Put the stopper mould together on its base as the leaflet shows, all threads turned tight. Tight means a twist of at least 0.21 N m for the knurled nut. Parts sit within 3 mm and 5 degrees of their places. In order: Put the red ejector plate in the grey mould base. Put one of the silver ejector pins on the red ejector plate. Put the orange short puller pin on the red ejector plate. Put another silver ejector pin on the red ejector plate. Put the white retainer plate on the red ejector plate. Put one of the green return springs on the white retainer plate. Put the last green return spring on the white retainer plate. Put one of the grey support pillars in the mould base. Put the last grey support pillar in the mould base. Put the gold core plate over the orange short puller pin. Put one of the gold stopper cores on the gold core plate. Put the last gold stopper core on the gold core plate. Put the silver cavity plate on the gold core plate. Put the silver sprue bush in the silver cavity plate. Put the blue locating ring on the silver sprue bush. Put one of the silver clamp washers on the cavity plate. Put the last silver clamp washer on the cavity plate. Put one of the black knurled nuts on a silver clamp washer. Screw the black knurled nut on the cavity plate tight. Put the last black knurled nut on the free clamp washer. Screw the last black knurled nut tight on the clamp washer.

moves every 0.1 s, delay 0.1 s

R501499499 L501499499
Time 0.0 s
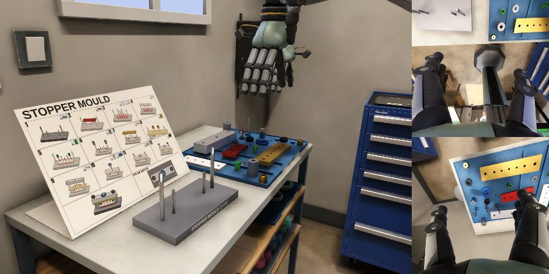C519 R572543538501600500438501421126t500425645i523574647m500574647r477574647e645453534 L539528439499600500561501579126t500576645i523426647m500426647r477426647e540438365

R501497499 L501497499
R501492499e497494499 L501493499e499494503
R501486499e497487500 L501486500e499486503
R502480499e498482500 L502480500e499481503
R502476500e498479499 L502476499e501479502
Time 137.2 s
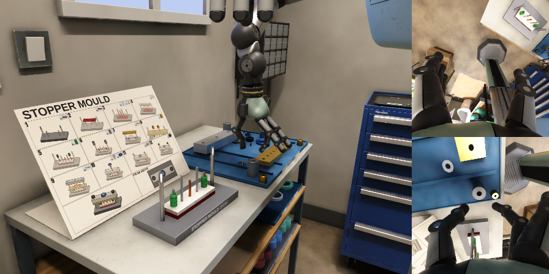C519 R537579467505600497581495442043t500469645i523603629m500530647r477603629e559468525 L511493347500600499516501599126t500576645i523426647m500426647r477426647e543406280

R502509502500500500500e500503500
R500504500e499501500
R501501499
hold
hold
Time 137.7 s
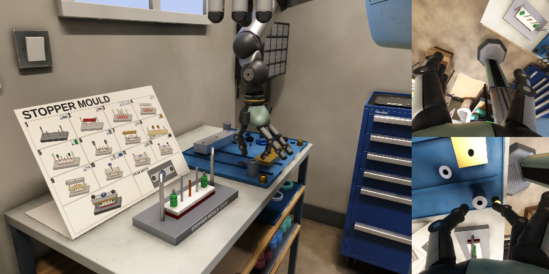C519 R538583467505600497581495442043t500469645i523603629m500530647r477603629e559469525 L510493346500600499516501599126t500576645i523426647m500426647r477426647e543406280

hold
hold
hold
R500499499
hold
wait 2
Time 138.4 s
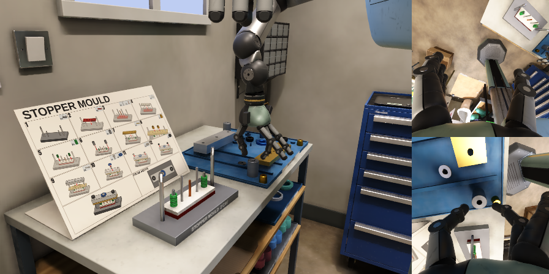C519 R538583467504600497581495442043t500469645i523603629m500530647r477603629e559469525 L510493346500600499516501599126t500576645i523426647m500426647r477426647e543406280

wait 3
R501507499
R500513500500500499500
R500515500
R501514500
R502510500501500500500
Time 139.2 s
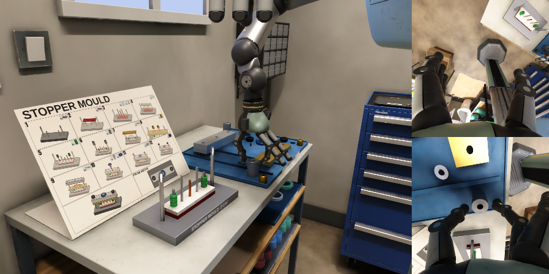C519 R538589467506600497581494442043t500469645i523603629m500530647r477603629e558473524 L510493346500600499516501599126t500576645i523426647m500426647r477426647e543406280

R501505499
hold
R501500500
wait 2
Rt500504500m500496500
Rt500506500m500495500
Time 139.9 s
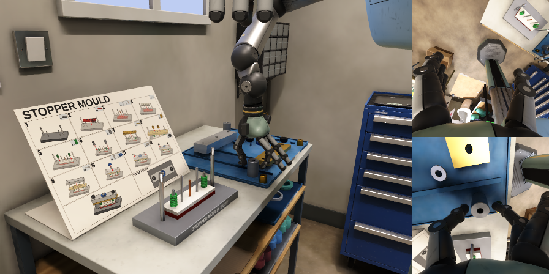C519 R538591467506600498581494442043t500469645i523603629m500530647r477603629e557474523 L510493346500600499516501599126t500576645i523426647m500426647r477426647e543406280

Rm500495500
Rt500506500m500495500
Rt500506500m500495500
Rt500501500m500495500
Rt500502499m500499499
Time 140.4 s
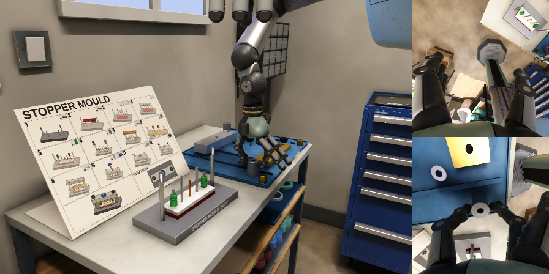C519 R538591467506600498581494442030t500475646i523603629m500523647r477603629e557474523 L510493347500600499516501599126t500576645i523426647m500426647r477426647e543406280

Rt500506498i500498502m500492497r500498502
Rt500512496i500494505m500485495r500494505
Rt500515495i500494505m500480493r500494505
Ri500494505r500494505
Ri500494505r500494505
Ri500494505r500494505
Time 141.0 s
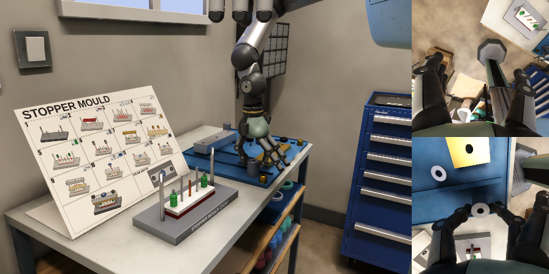C519 R538591467506600498581494442027t500476645i523596634m500521646r477597634e557474523 L510493347500600499516501599126t500576645i523426647m500426647r477426647e543406280

Ri500493505r500493505
hold
R501495499
R501488499i500498501r500497502
R499478496
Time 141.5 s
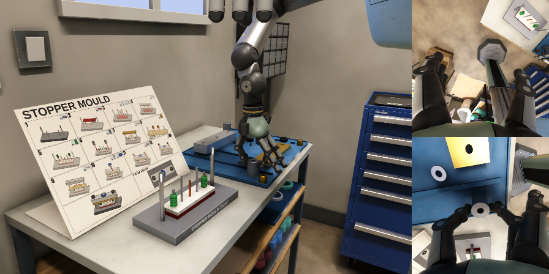C519 R538590467506600498581494442027t500476645i523589640m500521646r477589640e557473523 L510493347500600499516501599126t500576645i523426647m500426647r477426647e543406280

R498467489i500497502
R494464478500500501500e485484492
R490470465501500502500e470487479
R485478456501500502500e462493469
R480482453501500502500i500501499e461497463
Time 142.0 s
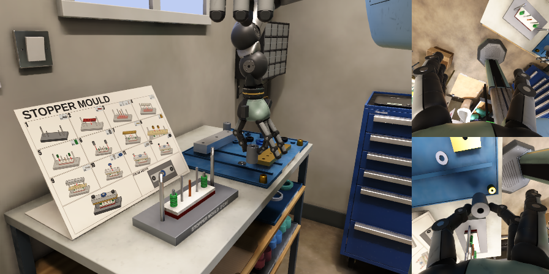C519 R534574456503600499581496442027t500476645i523586642m500521646r477587641e546466516 L511492347500600499516501599126t500576645i523426647m500426647r477426647e543406280

R475484453e462496459
R472484457e467493460
R470483459i500498501e472491462
R467483462e476492462
R465484464i500496502e480492464
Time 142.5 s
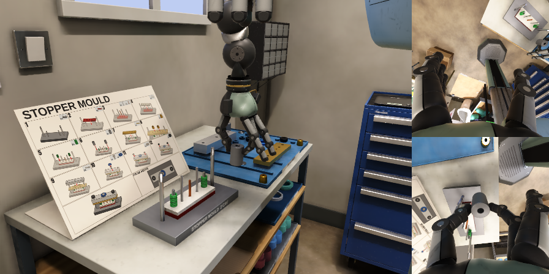C519 R518566432502600500581498442027t500476645i523585642m500521646r477587641e529463495 L510493346500600499516501599126t500576645i523426647m500426647r477426647e543406280

R463484465499500500500e483493465
R462484467e484490463
R461484468499500500500i500497501e486480459
R460483469e488480457
R460484469499500500500
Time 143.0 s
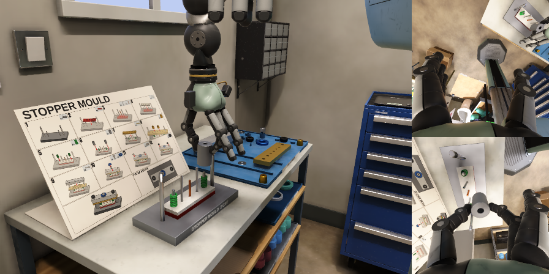C519 R495558413503600499581497442027t500476645i523581644m500521646r477587641e520455473 L510493346500600499516501599126t500576645i523426647m500426647r477426647e543406280

R464486472499499499500i500497501
R469487476
R476491482499500500500
R483496487
R490499493
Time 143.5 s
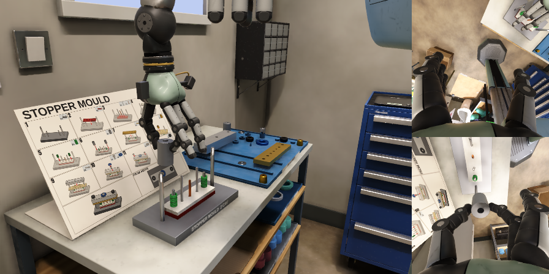C519 R477553399505600498581495442027t500476645i523578645m500521646r477587641e518454454 L510493346500600499516501599126t500576645i523426647m500426647r477426647e543406280

R496501497
R500501500
hold
R502499501
hold
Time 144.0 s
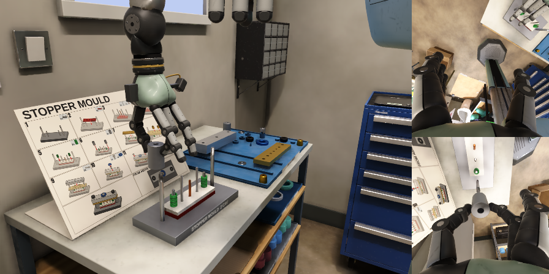C519 R475554398504600497581495442027t500476645i523578645m500521646r477587641e517455452 L510493346500600499516501599126t500576645i523426647m500426647r477426647e543406280

hold
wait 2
R502497502
hold
R502498502
hold
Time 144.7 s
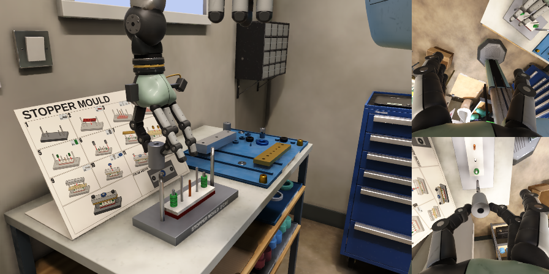C519 R475554398504600497581495442027t500476645i523578645m500521646r477587641e517455452 L510493346500600499516501599126t500576645i523426647m500426647r477426647e543406280

hold
hold
hold
hold
R503502504500500499500
R505506507501500498500
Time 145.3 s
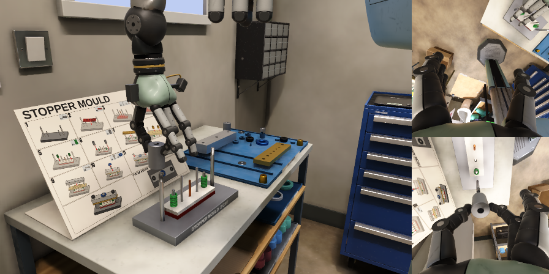C519 R476554398505600497581495442027t500476645i523578645m500521646r477587641e517455453 L510493346500600499516501599126t500576645i523426647m500426647r477426647e543406280

R505508507
R504507505501501500500
R503507503
R502508501500500500500
R501513501
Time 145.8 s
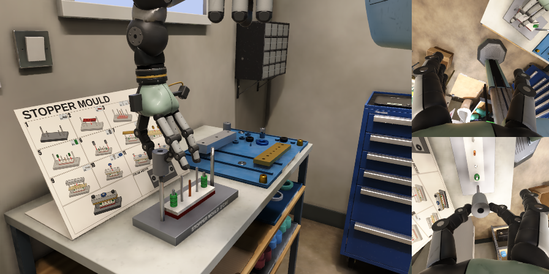C519 R477560400506600499581494441027t500476645i523577645m500521646r477587641e517458452 L510493346500600499516501599126t500576645i523426647m500426647r477426647e543406280

R501519501
R501523501
R502525501
R502525501
R502524501
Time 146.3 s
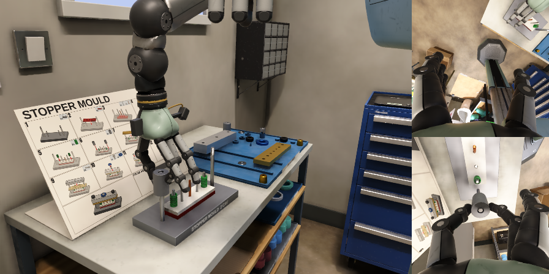C519 R477573400506600499581494442027t500476645i523577645m500521646r477587641e518467449 L510493346500600499516501599126t500576645i523426647m500426647r477426647e543406280

R502525501
R502524501
R501519501
R501514501
R502509501
